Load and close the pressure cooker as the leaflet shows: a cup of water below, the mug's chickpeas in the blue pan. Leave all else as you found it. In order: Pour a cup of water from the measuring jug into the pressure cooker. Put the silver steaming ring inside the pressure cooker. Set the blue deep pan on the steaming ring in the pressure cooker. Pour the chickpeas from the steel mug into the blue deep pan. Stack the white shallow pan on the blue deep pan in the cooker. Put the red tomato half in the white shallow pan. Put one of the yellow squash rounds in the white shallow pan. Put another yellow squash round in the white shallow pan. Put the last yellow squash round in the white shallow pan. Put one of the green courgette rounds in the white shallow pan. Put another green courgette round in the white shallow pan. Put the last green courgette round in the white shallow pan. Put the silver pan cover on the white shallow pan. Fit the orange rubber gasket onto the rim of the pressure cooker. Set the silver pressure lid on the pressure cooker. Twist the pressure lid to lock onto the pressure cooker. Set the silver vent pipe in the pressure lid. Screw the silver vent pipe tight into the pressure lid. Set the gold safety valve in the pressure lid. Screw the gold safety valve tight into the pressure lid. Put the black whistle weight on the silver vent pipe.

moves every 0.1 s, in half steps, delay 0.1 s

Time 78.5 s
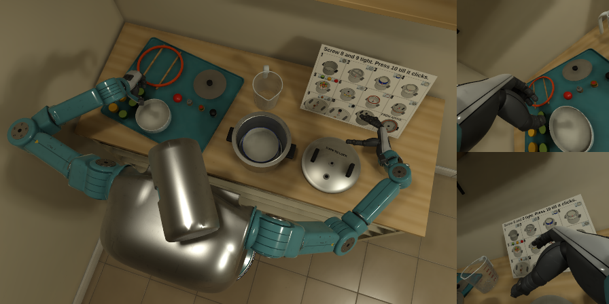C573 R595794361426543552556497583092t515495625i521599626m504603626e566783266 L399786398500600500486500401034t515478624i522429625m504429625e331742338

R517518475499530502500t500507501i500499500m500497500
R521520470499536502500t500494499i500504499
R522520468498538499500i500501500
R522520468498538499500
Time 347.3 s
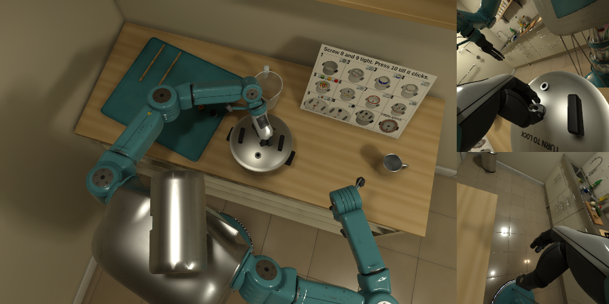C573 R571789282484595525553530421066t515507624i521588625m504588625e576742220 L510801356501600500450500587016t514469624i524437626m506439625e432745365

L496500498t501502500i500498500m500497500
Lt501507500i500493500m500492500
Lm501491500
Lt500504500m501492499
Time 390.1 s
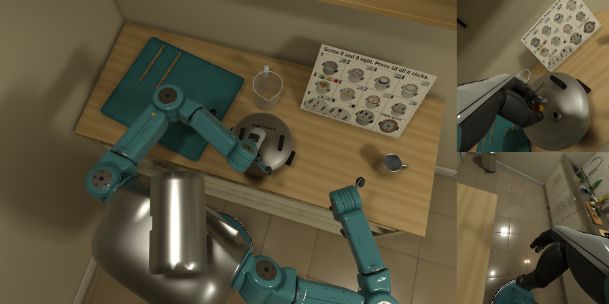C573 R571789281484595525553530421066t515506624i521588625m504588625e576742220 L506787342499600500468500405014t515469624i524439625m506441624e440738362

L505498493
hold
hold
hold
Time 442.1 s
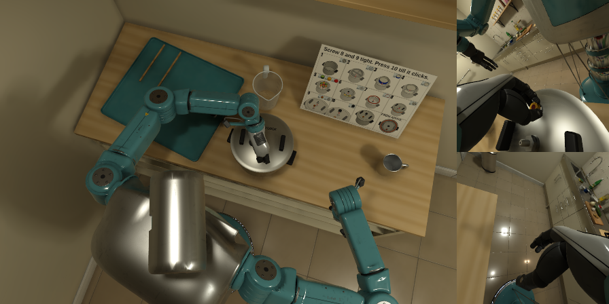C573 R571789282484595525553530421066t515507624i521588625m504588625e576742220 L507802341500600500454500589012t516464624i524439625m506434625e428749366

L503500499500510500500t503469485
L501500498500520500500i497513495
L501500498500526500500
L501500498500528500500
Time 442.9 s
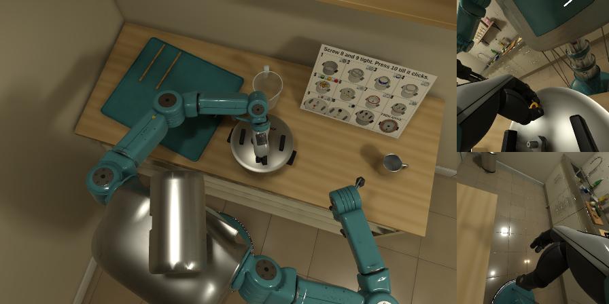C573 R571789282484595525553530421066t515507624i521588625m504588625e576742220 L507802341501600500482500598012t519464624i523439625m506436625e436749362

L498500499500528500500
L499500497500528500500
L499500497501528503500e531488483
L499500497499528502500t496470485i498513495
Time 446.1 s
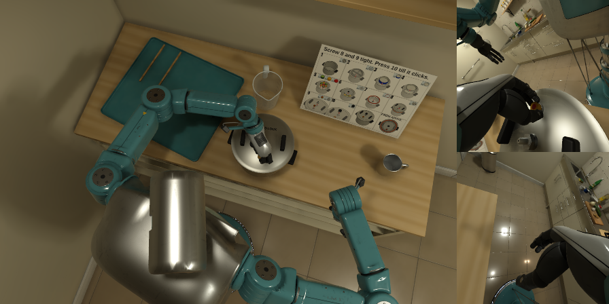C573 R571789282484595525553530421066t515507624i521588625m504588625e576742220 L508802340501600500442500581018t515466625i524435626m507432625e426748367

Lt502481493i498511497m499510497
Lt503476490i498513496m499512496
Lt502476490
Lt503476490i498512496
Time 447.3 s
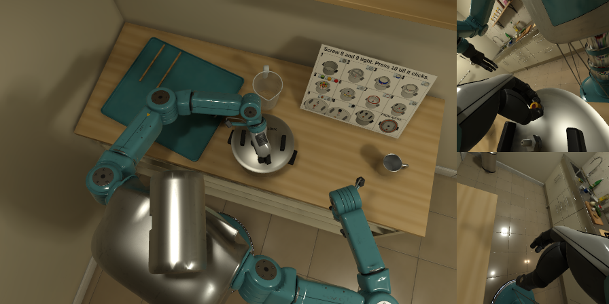C573 R571789282484595525553530421066t515507624i521588625m504588625e576742220 L508802341501600500458501591012t518463624i524438625m506435625e430749365

L501500498502526501500m500514494
L498500499499526502500
L498500499499526502500e527490487
L499500497502526501500t497470485
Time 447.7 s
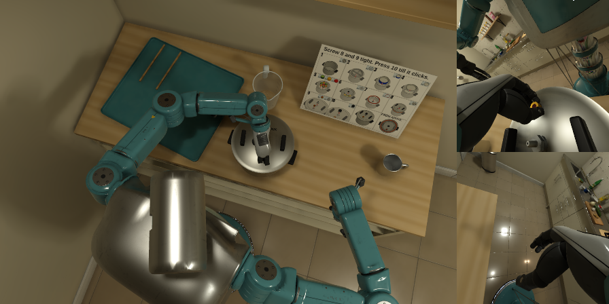C573 R571789282484595525553530421066t515507624i521588625m504588625e576742220 L509802341501600499475501597012t520463624i523438625m506435625e435749363

L499500497502520501500
L499500497500512500500
L501498498500510500500
L501498498500510500500t495470485
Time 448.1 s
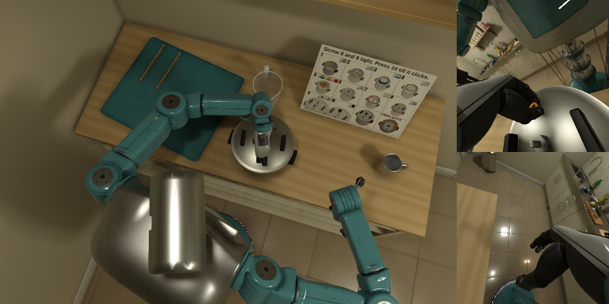C573 R571789282484595525553530421066t515507624i521588625m504588625e576742220 L508802341501600500487500599011t520462624i523439625m506435625e439748361

L501500498500508500500
L501500498500510500500
L501500498500516500500
L501498498500522500500t494471485
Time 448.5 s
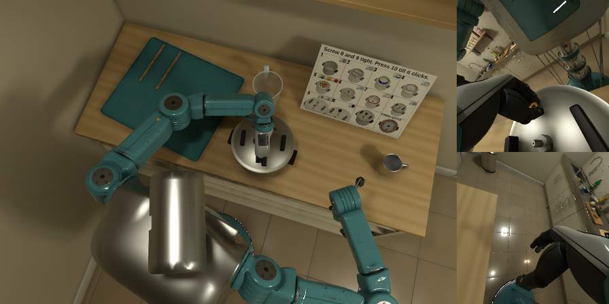C573 R571789282484595525553530421066t515507624i521588625m504588625e576742220 L508802341501600500494500600010t520462624i523439625m506435625e441748359

L501498498500524500500
L501498498500524500500
L503498497502516501500t493471486i499511496
L503498497
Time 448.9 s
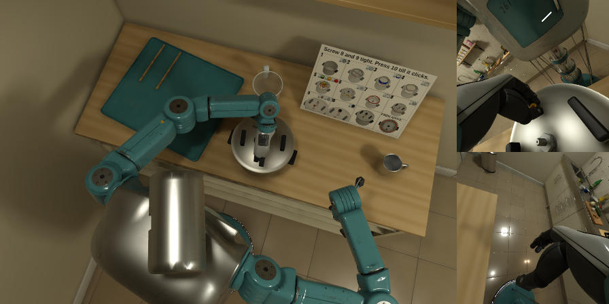C573 R571789282484595525553530421066t515506624i521588625m504588625e576742220 L508802341501600499510500599008t519462623i523442624m506435625e445747357

hold
Lt492472485i498508497m500515493
Lt495479490i499505498m500512495
L507498494t498493497i500501499m500504498
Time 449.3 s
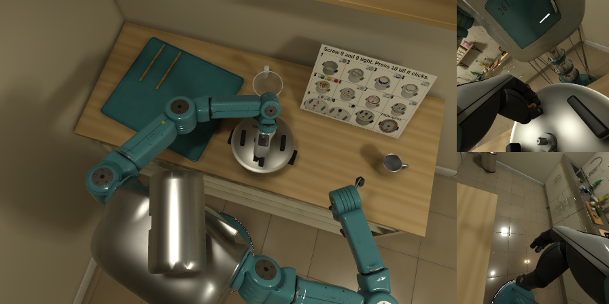C573 R571789282484595525553530421066t515507624i521588625m504588625e576742220 L508802341500600500511500599008t519461623i523443624m506434625e446747356

L510498491500494500500t500501500i500499500m499500500
L509500493500460500500t500501500i500498500m500499500
L506500496501422498500t499501500i500498500m500498500e425508549
L499500502501402498500t499501500i500497500m500498500
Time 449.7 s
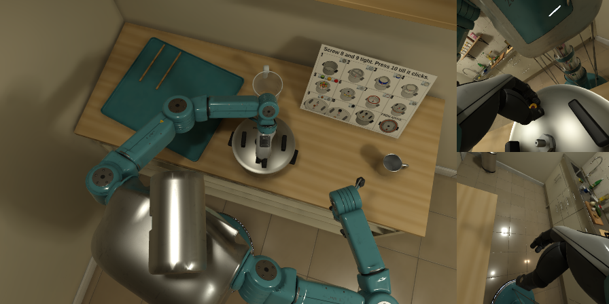C573 R571789281484595525553530421066t515507624i521588625m504588625e576742220 L509802340500600501492499600012t520464624i524441624m506433625e444747357

L499498502498406499500t499507500i500494501m500494500
L502498501496438498500t498510500i500491501m500494500
Lt497509500i499490501m501494500
Li499492501m501499500
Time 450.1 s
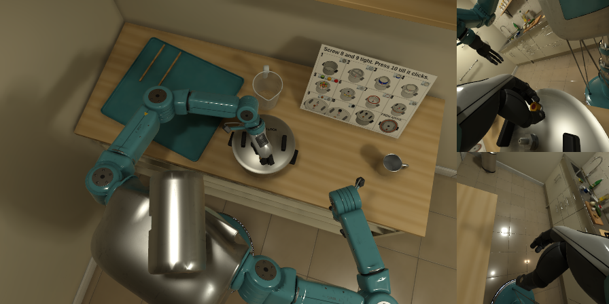C573 R571789281484595525553530421066t515507624i521588625m504588625e576742220 L509801340500600500442500582027t518471624i524433625m506427625e428748366

Lt498503500i500499500m500503500
Li500502500m500505500
Lm500505500
Lt499497500i500504500
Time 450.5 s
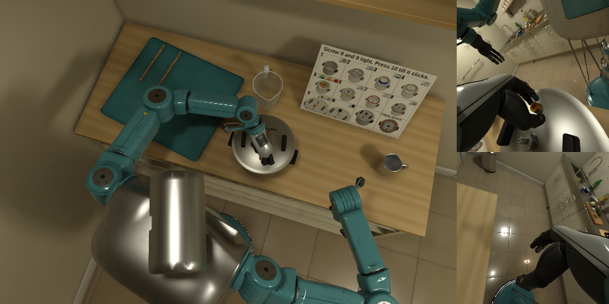C573 R571789282484595525553530421066t515507624i521588625m504588625e576742220 L509802340501600500442501582031t516475624i524430625m506429625e427749366

Li500504500m500505500
Li500504500m500505500
Lt500497500i500504500m500499500
Li500504500
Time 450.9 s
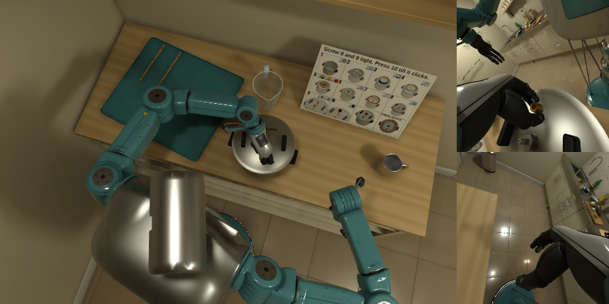C573 R571789281484595525553530421066t515507624i521588625m504588625e576742220 L509802340501600500442501582024t515472624i524434625m507432626e427749366

Lt500497500i500504500
Lt500497501i500499500
hold
Lt500497500
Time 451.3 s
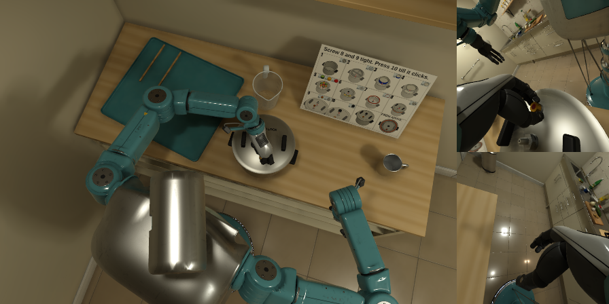C573 R571789281484595525553530421066t515507624i521588625m504588625e576742220 L509802340501600500442501582022t515469625i524435626m507430625e427749366

Lt500495500
Lt500495500
Lt500496500
Lt500495500
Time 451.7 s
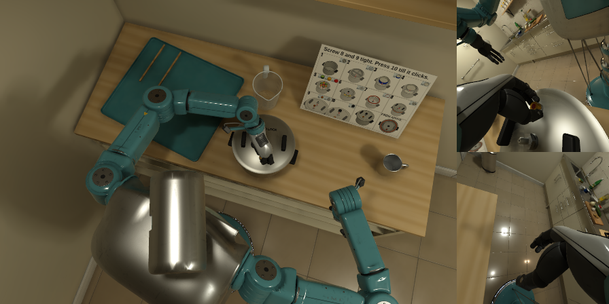C573 R571789282484595525553530421066t515507624i521588625m504588625e576742220 L509802340501600500442501582018t516465625i524434625m507430625e427749366

Lt500494498i499504499m500503499
Lt501486495i499508498m499507498
Lt501484493i499510497m499509497
Lt502481492i498511497m499510497
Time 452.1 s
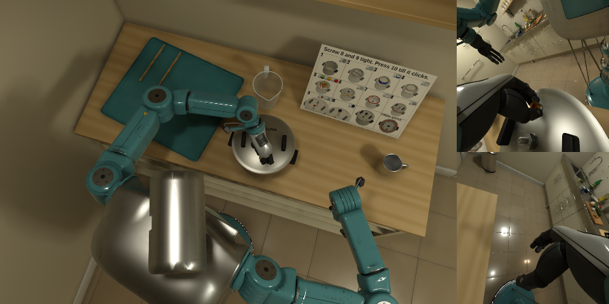C573 R571789282484595525553530421066t515507624i521588625m504588625e576742220 L509802340500600500442500582014t516462624i524436625m506431625e427749366

Lt502478490i498511496m500511496
Lt502476489i498511496m500511496
Lt503474487i498513496m500513495
L502500501500504500500t503471485i498514495m500514494
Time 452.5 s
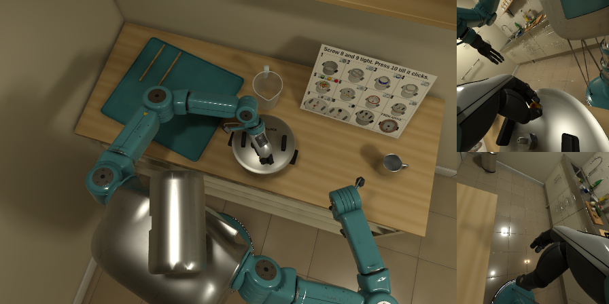C573 R571789282484595525553530421066t515507624i521588625m504588625e576742220 L509802340500600500442501582012t516461624i524437625m506432625e427749366

L502500501500514500500t503470485m500515494
L503500499500522500500i497514495e520494493
L501500498500526500500
L501498498502526501500
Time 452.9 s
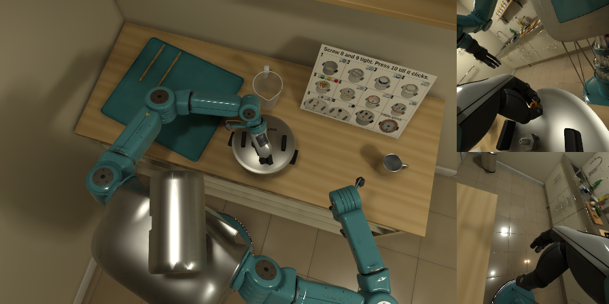C573 R571789282484595525553530421066t515507624i521588625m504588625e576742220 L509802340501600500452501587011t517461624i524438625m506432625e429748366

L501500498502526501500
L501500498500526500500
L499500497500526500500
L498500499500526500500
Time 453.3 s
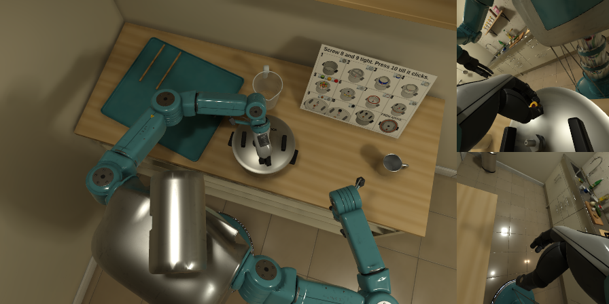C573 R571789282484595525553530421066t515507624i521588625m504588625e576742220 L509802340501600500470501596011t520461624i524437625m506434624e435748363

L499500497500526500500t498471485
L499500497502522501500
L499498497502516501500
L499498497499510502500t496471485
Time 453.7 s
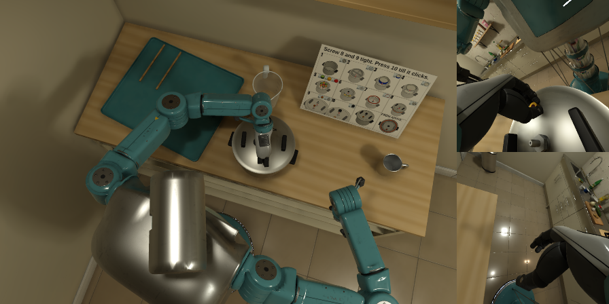C573 R571789282484595525553530421066t515506624i521588625m504588625e576742220 L509802340501600500484500599009t520460623i523439624m506433624e438748361

L501498498499510502500
L501498498500510500500
L501498498501508498500i499508497
L503498497500512500500
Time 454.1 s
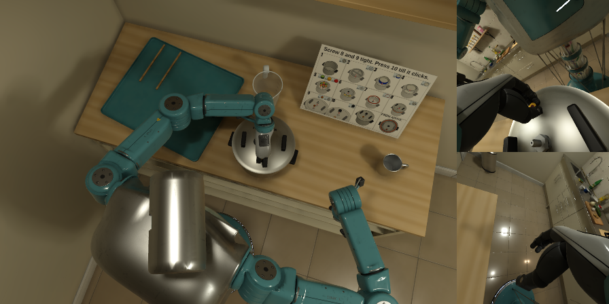C573 R571789282484595525553530421066t515507624i521588625m504588625e576742220 L509802340500600500491500600007t518460623i523442623m506433624e441748359

L503498497500518500500
L503498497500524500500t496473486i499505498m500516494
L504498495500526500500
L504498495500520500500
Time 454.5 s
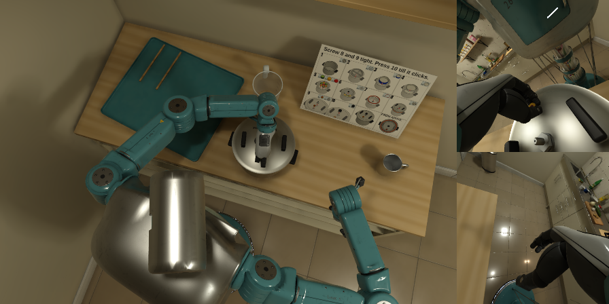C573 R571789282484595525553530421066t515507624i521588625m504588625e576742220 L509802340500600500505500600005t518459623i523445623m506432625e444748357

hold
Lt495474486i499502499m499516493
hold
hold
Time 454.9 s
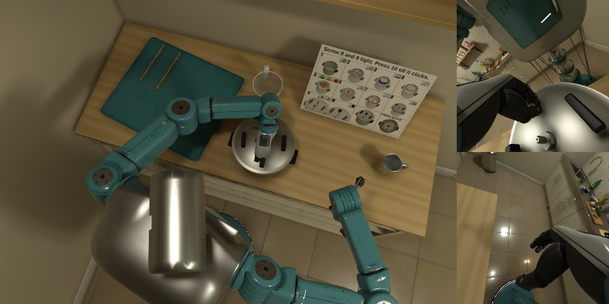C573 R571789282484595525553530421066t515507624i521588625m504588625e576742220 L509802340500600499511501599005t518458623i523445622m506432624e447747355

L510498491t497487494i500501500m500509497
L514498488501494498500t501500500i501500500m501500500
L513498490501460498500t500501500i500499500m500499500e469498524
L505498498502422501500t500501500i500498500m500499500e427504550
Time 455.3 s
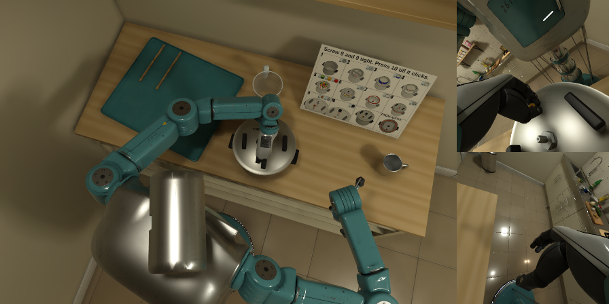C573 R571789281484595525553530421066t515507624i521588625m504588625e576742220 L510802339501600500507500600007t519460623i523445622m507431625e447747355

L499500502500402500500t499501500i500497500m500499500
L499500502498404499500t500503500i500497500m500499500
L501498503498438499500t499512501i500490502m500496500e445494527
Lt498513501i500485503
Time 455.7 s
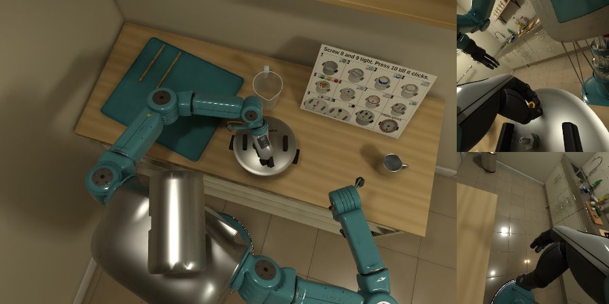C573 R570789282484595525553530421066t515507624i521588625m504588625e576742220 L510802338500600500446500584012t518462623i523444622m507426626e431748365

L506498502499494497500i501482503m499498499
Lt498506500i500486502
L499502502500500500500i500495501m500501500
Lt499497500i500502500m500502500
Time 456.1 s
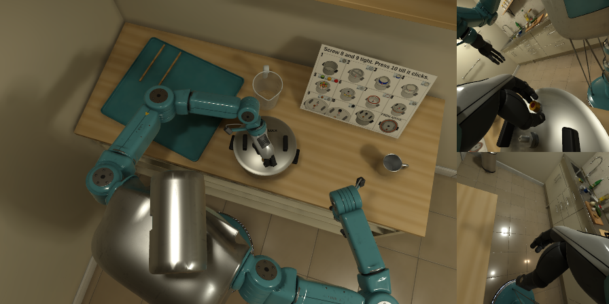C573 R571789282484595525553530421066t515507624i521588625m504588625e576742220 L511802339501600500442501581035t516474624i524424625m506423625e428748366

Li500505500m500504501
Li500505500m500505500
Lt500497500i500505500m500505500
Li500505500m500499500
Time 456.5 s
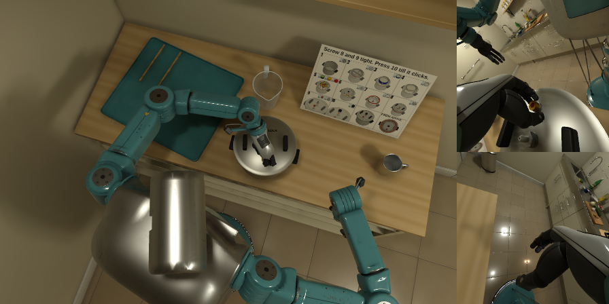C573 R571789281484595525553530421066t515507624i521588625m504588625e576742220 L511802339501600500442501582028t516471624i524429626m506426626e428748366

Lt499498501i500506500
Lt499498501i500501500
Lt500497500
Lt500495500
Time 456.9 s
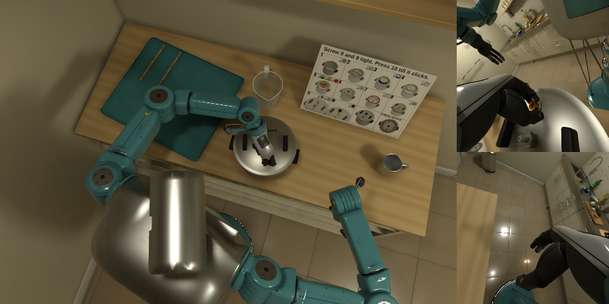C573 R571789281484595525553530421066t515507624i521588625m504588625e576742220 L510802339501600500442501582025t515468625i524432626m506425626e428748366

Lt500495500
Lt500496500
Lt500495500
Lt500495500
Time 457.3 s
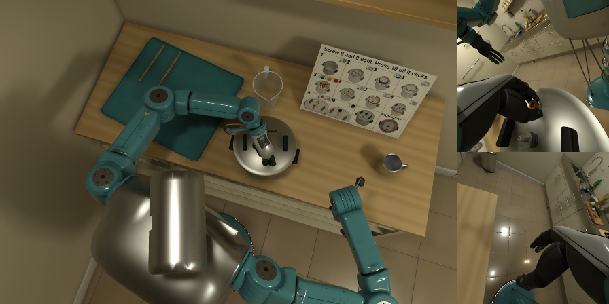C573 R571789282484595525553530421066t515507624i521588625m504588625e576742220 L510802339501600500442501582020t515463625i524431626m506425626e428748366

Lt500495500
Lt500497498i500504499m500503499
Lt501488495i499509498m500508498
Lt502480490i498513496m500512496
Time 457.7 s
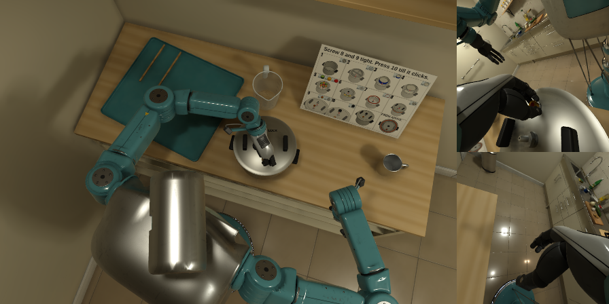C573 R571789282484595525553530421066t515507624i521588625m504588625e576742220 L510802339501600500442501582015t515459624i524432625m506425625e428748366

Lt502478490i498513496m500513496
hold
L502498501t502480491i498511497
Lt503477489i498511497m500514496
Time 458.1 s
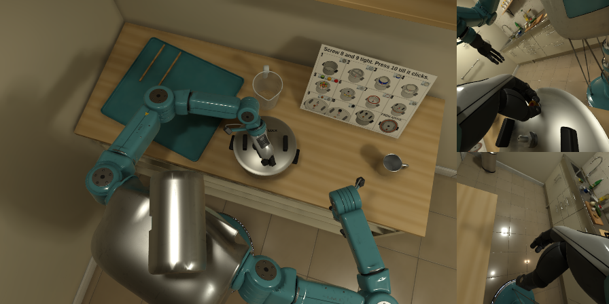C573 R571789281484595525553530421066t515507624i521588625m504588625e576742220 L510802339501600500442501582011t516457623i524436625m506427625e428748366

Lt503474486i498512496m500515495
L502498501500502500500t504471484i497514495m499517494
L502498501500510500500
L502498501500518500500
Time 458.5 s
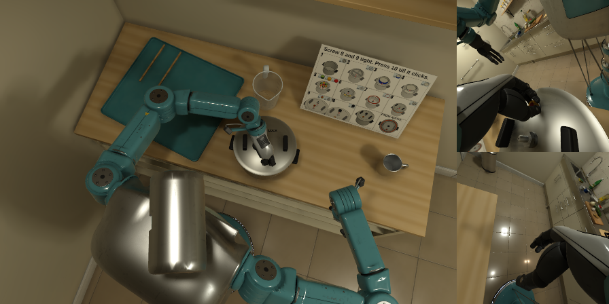C573 R571789282484595525553530421066t515507624i521588625m504588625e576742220 L510802339500600500443500582009t516456623i524437624m506427625e429748366

L504498502500524500500
L502498501500526500500
L502498501501526498500
L501498498500524500500t501475487i498512496m501515495
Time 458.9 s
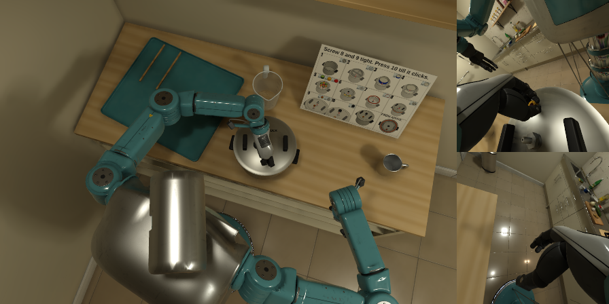C573 R571789282484595525553530421066t515507624i521588625m504588625e576742220 L510802339501600500461501592008t517455623i523437624m504428625e433749363

L501498498500524500500t499482492i499507498m502512496
L501498498502526501500t499479490i499508498m502513496
L501498498502526501500t500476488i498510497m501515495
L501498498500526500500t500473485i498510497m501517494
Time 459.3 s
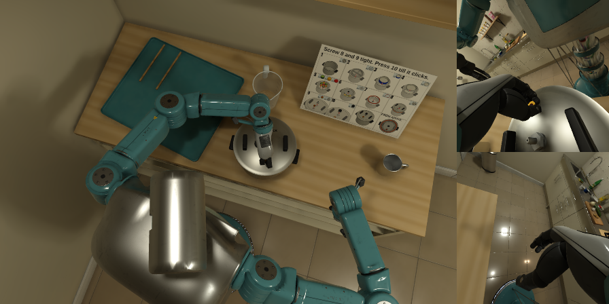C573 R571789282484595525553530421066t515507624i521588625m504588625e576742220 L510802339500600500476500597006t517455623i523441624m506428625e437748361

L501498498500524500500i499506498
L502498496500524500500t499473485i499506498m500518493
L502498496500526500500
L502498496500526500500t499475487i499508497m500517494
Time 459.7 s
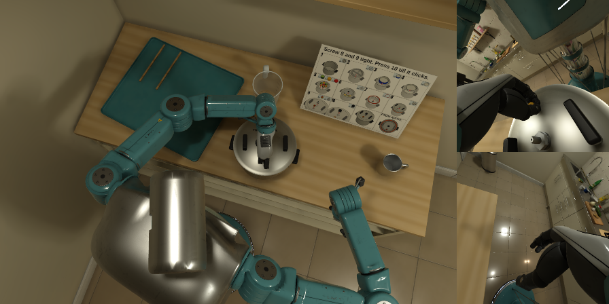C573 R571789282484595525553530421066t515507624i521588625m504588625e576742220 L510802339501600500493500600003t518453622i523443623m506428625e442748358

L503498497500526500500
L503498497500524500500t498475487
Lt498475486i498508496m499516494
L504498495502504501500i498509496
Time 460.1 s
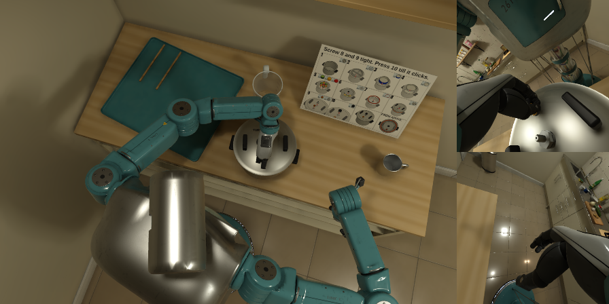C573 R571789282484595525553530421066t515507624i521588625m504588625e576742220 L510802339500600499511501599000t518452622i523443623m507431624e447747355

Lt502473485m499515495
hold
hold
Lt504481488i498513495
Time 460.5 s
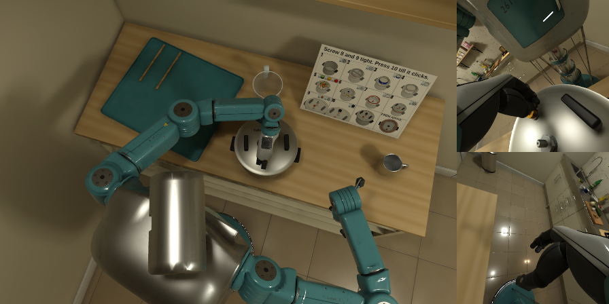C573 R571789281484595525553530421066t515507624i521588625m504588625e576742220 L510802338500600500512500599000t515444619i523440624m506438623e448747354

L499500502500500500500
hold
Lt504482489i498514495
hold
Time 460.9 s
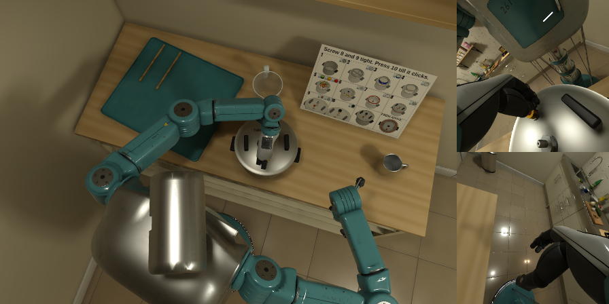C573 R571789281484595525553530421066t515507624i521588625m504588625e576742220 L510802338500600500512500599000t515443619i523440624m506438623e448747354

L500500500500500500500
hold
hold
hold
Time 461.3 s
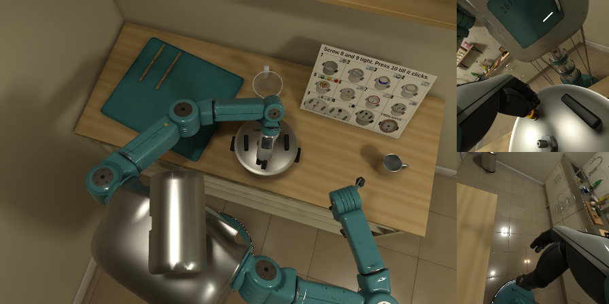C573 R571789281484595525553530421066t515507624i521588625m504588625e576742220 L510802338500600500512500599000t515443619i523441624m506438623e448747354

Li498512496m499508497
Lt503489492i499510497m499506498
Lt501508500i500501500m499500501
Lt499528504i501491502m500494502
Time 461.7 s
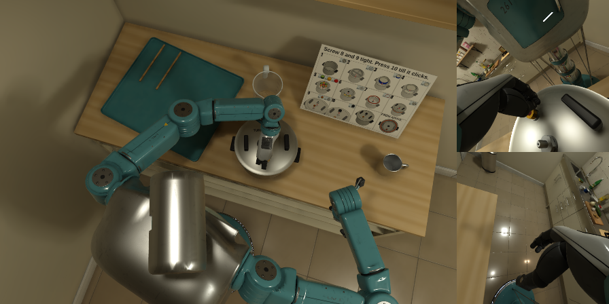C573 R571789281484595525553530421066t515507624i521588625m504588625e576742220 L510802338500600500512500599000t515443618i524442624m505438623e448747354

Lt499533505i502488503m501492503
Lt499529505i501490502
Lt500515502i500496500
Lt500504501m500499500
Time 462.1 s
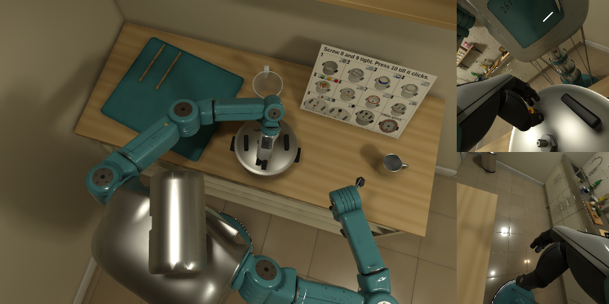C573 R571789282484595525553530421066t515507624i521588625m504588625e576742220 L510802338500600500512500599030t514475623i525431627m506430626e448747354

Lm500501499
L499500502501474498500t500498500
L500502504501434498500t501498500i499501499
L500502506500406500500
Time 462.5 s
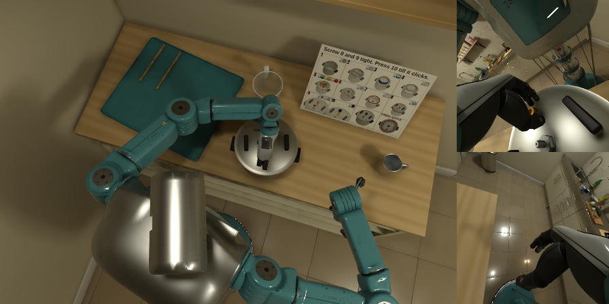C573 R571789281484595525553530421066t515507624i521588625m504588625e576742220 L511802338501600500499500600031t514476624i525430626m506431625e446748355

L498500504498400499500e408506551
L501498503498424499500
L502500505498462499500m499505499
Lm499507498
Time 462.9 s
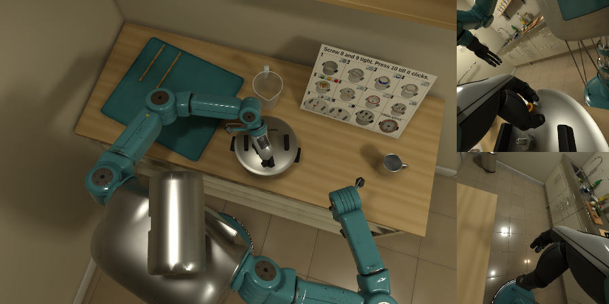C573 R571789281484595526553530421066t515507624i521588625m504588625e576742220 L510802338500600500444500583032t515475624i524432625m507426626e430749365

L501500507m499508498
Lt500501500m499506498
Lt500496500i500504500m499503499
hold
